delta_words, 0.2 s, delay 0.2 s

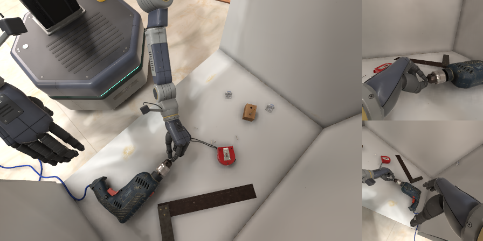R -269 392 117, 0 100 0, 70 0 -72, 96, tips 15 -12 123, 21 106 124, 4 106 125, -13 107 122, -28 104 102. L -45 687 102, -23 71 -67, -72 34 61, 0, tips 15 -38 124, 17 -55 125, 6 -44 67, -10 -41 60, -21 -40 54. Camera 828, -2 94 33, 100 2 0

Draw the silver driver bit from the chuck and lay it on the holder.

R right 0 L right 12 away 15t501495498i500505498m500500500r500500499l500500500
